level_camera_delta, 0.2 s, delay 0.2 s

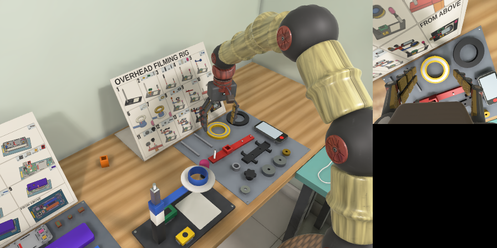R 123 752 910, 0 100 0, 96 0 29, 102. Base. Camera 795, 0 64 77, 100 0 0

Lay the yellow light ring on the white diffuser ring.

R500526499500500500500 B500500500
